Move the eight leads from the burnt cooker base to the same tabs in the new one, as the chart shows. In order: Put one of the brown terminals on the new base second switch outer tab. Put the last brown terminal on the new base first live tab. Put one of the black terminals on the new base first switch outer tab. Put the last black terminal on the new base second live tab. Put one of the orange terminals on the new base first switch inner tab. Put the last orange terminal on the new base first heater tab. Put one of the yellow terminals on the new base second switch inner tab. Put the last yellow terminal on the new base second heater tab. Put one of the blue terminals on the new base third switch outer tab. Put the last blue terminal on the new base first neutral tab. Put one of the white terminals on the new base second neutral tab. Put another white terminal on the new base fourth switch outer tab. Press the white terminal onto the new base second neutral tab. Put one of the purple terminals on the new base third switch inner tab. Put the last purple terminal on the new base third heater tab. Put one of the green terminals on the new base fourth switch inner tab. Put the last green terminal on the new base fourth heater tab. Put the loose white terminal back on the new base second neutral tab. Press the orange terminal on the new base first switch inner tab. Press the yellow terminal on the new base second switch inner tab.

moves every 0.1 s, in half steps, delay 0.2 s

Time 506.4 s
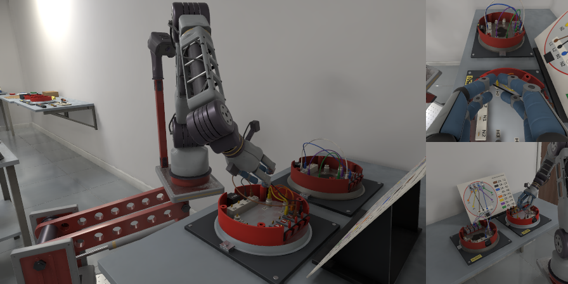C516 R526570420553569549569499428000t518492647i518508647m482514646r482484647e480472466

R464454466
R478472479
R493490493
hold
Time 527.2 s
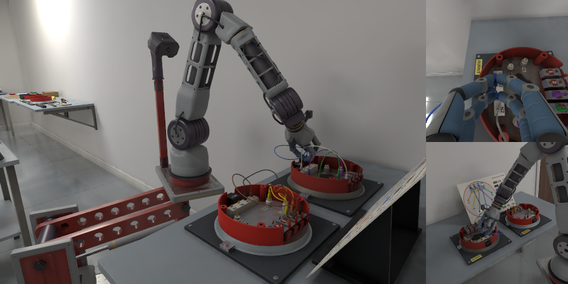C516 R580575485546578543568500427000t518490644i518505645m482507647r482492647e496463500

R493400481473496511500t500520489i500470480m500463475r500537475
R488410464474494513500i500471481m500463476r500537476
R478430443474494515500t501520489m500464476r500536476
R471452426473494517500t501522488i500468478m500461473r500539473
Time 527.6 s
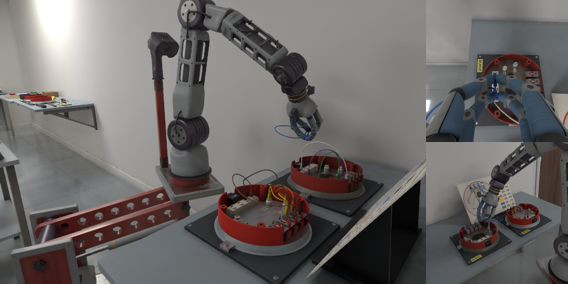C516 R579555481538588529571493430000t518489645i518505645m482507647r482492647e484459510

R467472414473494517500t500525485i500465474m500457468r500543468
R464490409473494517500t500527483i500462470m500455464r500545464
R461498405473494517500
R461500403474494517500i500463471r500545465
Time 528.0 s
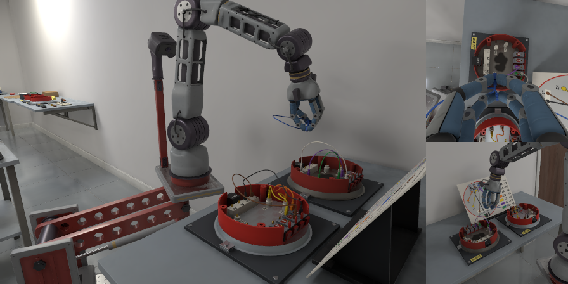C516 R571548462526596511575487435000t519490645i518505645m482507647r482492647e483459510

R463502403475494519500t500527484m500455465
R463504405473494519500
R463502405473494519500
R463502403475494519500
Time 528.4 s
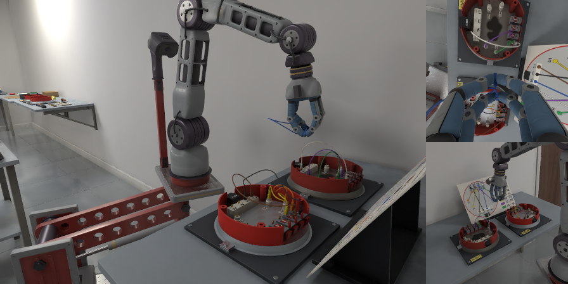C516 R563548440513599493579485441000t519490644i518505645m482507647r482492647e486460505

R463504405475494521500
R461504405475492521500
R461506405476492523500
R463510405476494523500
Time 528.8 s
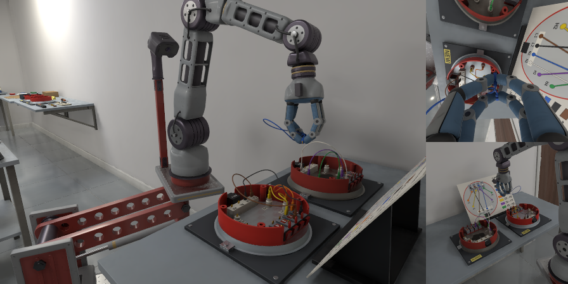C516 R554548419500597475584486447000t519490644i518505645m482507647r482492647e490462500

R466526410475494521500
R467542416477494522500
R475564435477494522500
R484584454477494522500
